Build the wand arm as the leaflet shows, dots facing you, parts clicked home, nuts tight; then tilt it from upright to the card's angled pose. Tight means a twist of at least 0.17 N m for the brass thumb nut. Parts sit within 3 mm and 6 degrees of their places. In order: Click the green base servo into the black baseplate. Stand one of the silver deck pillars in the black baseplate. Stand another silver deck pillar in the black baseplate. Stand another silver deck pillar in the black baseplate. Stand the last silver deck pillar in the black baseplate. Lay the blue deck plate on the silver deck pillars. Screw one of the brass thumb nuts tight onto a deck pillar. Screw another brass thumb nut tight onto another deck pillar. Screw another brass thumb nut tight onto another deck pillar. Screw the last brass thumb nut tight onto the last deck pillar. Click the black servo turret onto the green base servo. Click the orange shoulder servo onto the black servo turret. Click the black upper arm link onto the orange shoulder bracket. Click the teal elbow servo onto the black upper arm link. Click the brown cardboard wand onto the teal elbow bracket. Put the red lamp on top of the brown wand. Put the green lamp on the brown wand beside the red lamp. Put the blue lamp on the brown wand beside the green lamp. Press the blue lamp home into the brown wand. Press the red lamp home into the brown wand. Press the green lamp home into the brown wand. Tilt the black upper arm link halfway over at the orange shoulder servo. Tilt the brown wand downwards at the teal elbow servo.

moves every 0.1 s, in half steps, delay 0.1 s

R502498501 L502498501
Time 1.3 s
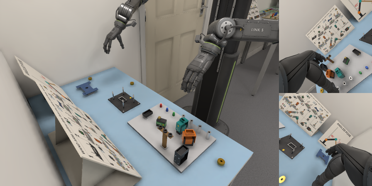C535 R464584478500600500421500438081t513490603i518589604m503590605r489590602l476588586e507527563 L546584384500600500578500562080t513510603i518411604m503411605r489410602l476412586e640541404

B502504496
B507513484
B515525468
B523536453
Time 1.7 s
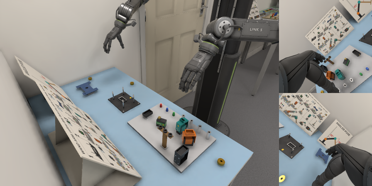C535 R464584479500600500420500440081t513490603i518589604m503590605r489590602l476588586e508527562 L543584384500600499580500560080t513510603i518411604m503411605r489410602l476412586e639541401

B529545442
B532551435
B534553433
B533551435
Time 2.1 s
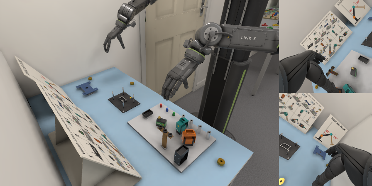C535 R464584480500600500411500455081t513490603i518589604m503590605r489590602l476588586e521527556 L526585372500600500589500545080t513510603i518411604m503411605r489410602l476412586e624541377

B529545441
B524537451
B517527465
B509515481
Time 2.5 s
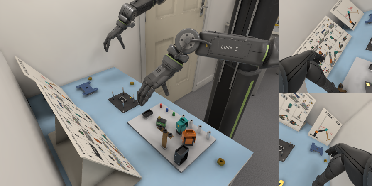C535 R463584482500600500405500470081t513490603i518589604m503590605r489590602l476588586e533527548 L508585365500600500595500531080t513510603i518411604m503411605r489410602l476412586e604541353

hold
hold
hold
hold
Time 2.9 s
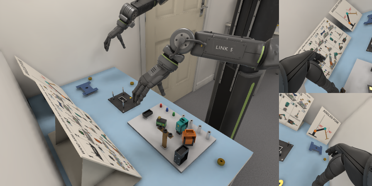C535 R464584483500600500404500472081t513490603i518589604m503590605r489590602l476588586e535527546 L506584366500600500596500529080t513510603i518411604m503411605r489410602l476412586e600541349

hold
hold
L502500499
hold
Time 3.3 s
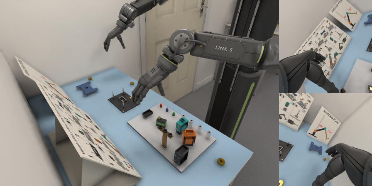C535 R463584482500600500404500471081t513490603i518589604m503590605r489590602l476588586e535527546 L505585365500600500596500529080t513510603i518411604m503411605r489410602l476412586e600541349

hold
hold
hold
hold
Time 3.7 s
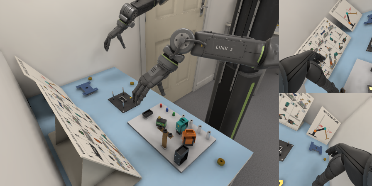C535 R463584483500600500404500471081t513490603i518589604m503590605r489590602l476588586e535527546 L506584366500600500596500529080t513510603i518411604m503411605r489410602l476412586e600541349

hold
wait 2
Re498506501 Le497508497
R502498501 L502498501
Re496514505 Le495516495
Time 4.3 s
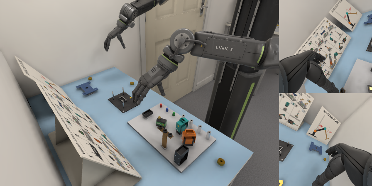C535 R463584483500600500404500471081t513490603i518589604m503590605r489590602l476588586e535527546 L506584365500600500596500529080t513510603i518411604m503411605r489410602l476412586e600542349

Re496514505 Le495518495
Re496518505 Le496522493
R502496501e494518507 L502496499e494522492
Re494520507 Le494524492
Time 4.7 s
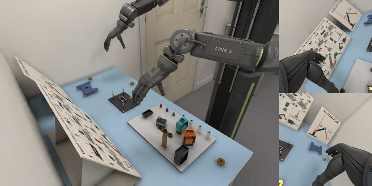C535 R463584483500600500404500471081t513490603i518589604m503590605r489590602l476588586e534529547 L505584365500600500596500529080t513510603i518411604m503411605r489410602l476412586e600544348

Re494522507 Le492528492
Re494524507 Le492530492
Re492526506 Le490532491
Re492526506 Le490534491
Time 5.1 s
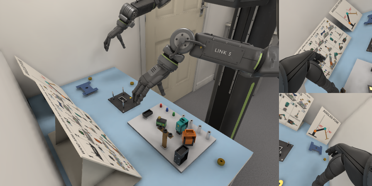C535 R463584483500600500404500471081t513490603i518589604m503590605r489590602l476588586e534532548 L506584365500600500596500529080t513510603i518411604m503411605r489410602l476412586e599549347

Re492528506 Le488536490
Re492532506 Le486538490
Re490534506 Le485538487
Re490534506 L502498501e480528476
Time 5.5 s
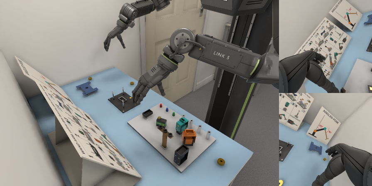C535 R463584483500600500404500472081t513490603i518589604m503590605r489590602l476588586e533537549 L505584365500600500596500529080t513510603i518411604m503411605r489410602l476412586e597554345

Re490536506 Le476510458
Re488536505 Le474490445
Re489538503 Le474476439
Re489536503 Le475470441
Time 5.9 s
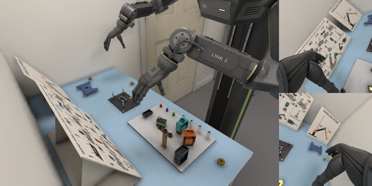C535 R463584483500600500404500472081t513490603i518589604m503590605r489590602l476588586e531542550 L505584366500600500596500529080t513510603i518411604m503410605r489410602l476412586e594557340

Re489538501 Le475470447
Re487538501 Le478472454
R502498501e487540501 Le478476461
Re485540500 Le480482467
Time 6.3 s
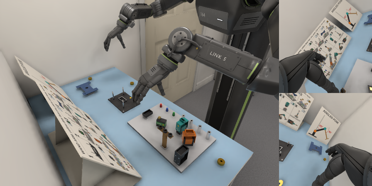C535 R463584483500600500404500471081t513490603i518589604m503590605r489590602l476588586e530548551 L505584365500600499596500529080t513510603i518411604m503410605r489410602l476412586e590552331

Re486542498 Le483484472
Re486540498 Le484488477
Re484538498 Le486490482
Re484532500 Le488494484
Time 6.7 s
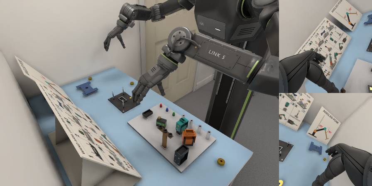C535 R463584483500600500404500472081t513490603i518589604m503590605r489590602l476588586e528555551 L505584365500600500596500529080t513510603i518411604m503410605r489410602l476412586e587549325

Re483522501 Le489496487
Re482510505 Le491498489
Re483504508 Le492500492
Re483500508 Le491500493
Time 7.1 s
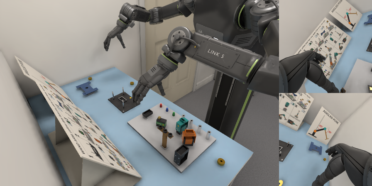C535 R463584483500600500404500471081t513490603i518589604m503590605r489590602l476588586e525559552 L505584365500600500596500529080t513510603i518411604m503410605r489410602l476412586e586549323

Re486500506 Le493502494
Re488500507 Le495502496
Re488502505 Le497504497
R502500501e491504504 L502500501e496506499
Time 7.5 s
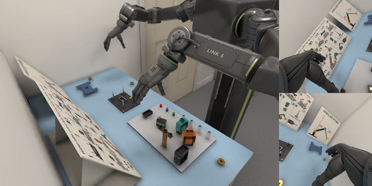C535 R463584483500600500404500471081t513490603i518589604m503590605r489590602l476588586e523559553 L505584365500600500596500529080t513510603i518411604m503410605r489410602l476412586e585549322

Re491504502 Le498506499
Re494504500 Le499508502
Re494504500 Le499508502
Re494508498 Le499512502
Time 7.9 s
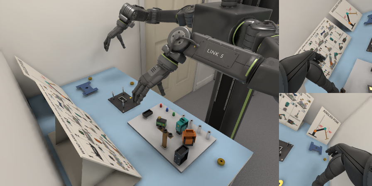C535 R463584483500600500404500471081t513490603i518589604m503590605r489590602l476588586e522559554 L505584365500600500596500529080t513510603i518411604m503410605r489410602l476412586e585550322

Re494510498 Le499512504
hold
Re497506497 Le501508504
Re499504498 Le501506502
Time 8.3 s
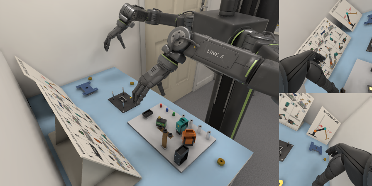C535 R463584483500600500404500471081t513490603i518589604m503590605r489590602l476588586e521560554 L505584365500600500596500529080t513510603i518411604m503410605r489410602l476412586e585551322

Re499506498 Le501508502
Re499504498 L502500499e501506502
R502500501e499504498 Le499506502
Re501502498 Le499504502
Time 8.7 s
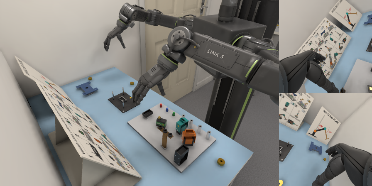C535 R463584483500600500404500472081t513490603i518589604m503590605r489590602l476588586e521561554 L505584365500600500596500529080t513510603i518411604m503410605r489410602l476412586e585552323

Re501502498 Le499504502
R502500501
hold
hold
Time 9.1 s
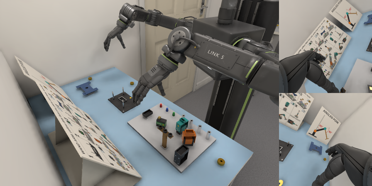C535 R463584483500600500404500471081t513490603i518589604m503590605r489590602l476588586e521561554 L505584365500600500596500529080t513510603i518411604m503410605r489410602l476412586e585553323

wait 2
Lr500506501l500501500
Li501500500m501500500r500528499l501515506
Li502500500r501552479l504541500
Lm502500500r502548457l506553479
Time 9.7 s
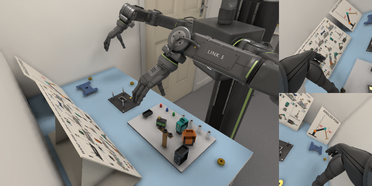C535 R463584483500600500404500471081t513490603i518589604m503590605r489590602l476588586e521561554 L505584365500600500596500529080t513510603i518411604m504410605r489419603l477416588e585553323

Lr500527459l504538462
Lr500505476l501515465
L502500501r501500493l501501484
Ll500499494
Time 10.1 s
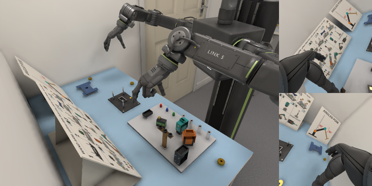C535 R463584483500600500404500471081t513490603i518589604m503590605r489590602l476588586e521561554 L505584365500600500596500529080t513511603i520411604m505411605r491467560l481468557e585553323

L504498501500506500500t500495501i500508501m500505500r501500497l501499497
L503492503500516500500t500490501i500513501m500511500e511494499
L507490506500528500500t500489501i500514501m500512500e519488499
L513494514500538500500t500487500i500511500m500512500e525484499
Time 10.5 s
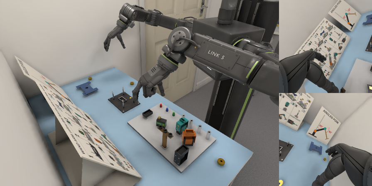C535 R463584483500600500404500471081t513490603i518589604m503590605r489590602l476588586e521561554 L506584366500600500597500526076t513506604i520419605m505415605r492466557l482467550e586553323

L518502517500546500500t500488500i500511500m500512500e528494495
L519510522500548500500t500488500i500511500m500512500
L519516522499550502500t500496500i500501500m500503500
L517520519500550500500t501482498i500507499m500507499r500500498l500500499
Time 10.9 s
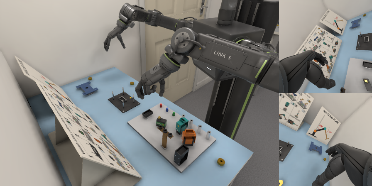C535 R463584483500600500404500471081t513490603i518589604m503590605r489590602l476588586e521561554 L508584368501600500600499503046t513491605i520433606m505431605r492466556l482467550e590551322

L517520519502550501500t500498500i500503500m500504500r500500499l500500501
L515522519502550501500t500497500m500505500l500500501
L515522519502550501500t501488497i499508498m500508498r500500499l500500499
L515524519500550500500t500501500i500499500m500501500r500500501l500500499
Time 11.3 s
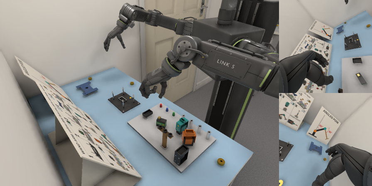C535 R463584483500600500404500471081t513490603i518589604m503590605r489590602l476588586e521561554 L510587371500600500597500475033t513483604i520438605m505437605r492466555l482467550e593554321

L516524517500550500500l500501500
L516526517500550500500i501496501l500500501
L514526516500550500500
L514526516500550500500
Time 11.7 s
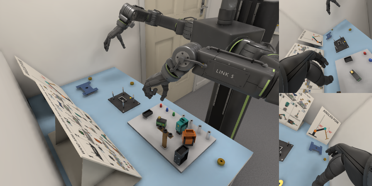C535 R463584483500600500404500471081t513490603i518589604m503590605r489590602l476588586e521561554 L512592374500600499586500449032t513483604i520438605m505438605r492466556l482468550e593557321

L512526516502550501500
L512526516502552501500
L513526514500552500500
L513526514500550500500
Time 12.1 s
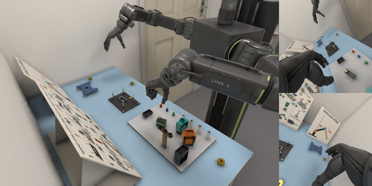C535 R463584483500600500404500471081t513490603i518589604m503590605r489590602l476588586e521561554 L514596377500600500568500427034t513484604i520438605m505438605r492466556l482467550e592560321

L513528514500550500500
L513530514500550500500
L513530514500550500500
L511528511500550500500e471502506
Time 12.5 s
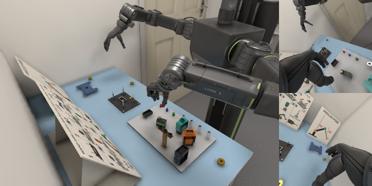C535 R463584483500600500404500471081t513490603i518589604m503590605r489590602l476588586e521561554 L516601379500600500544500410034t513484604i520438605m505438605r492466556l482467550e589562321

L511528511500550500500e469496508
L509528511500550500500
L509530511500550500500
L507530510500550500500
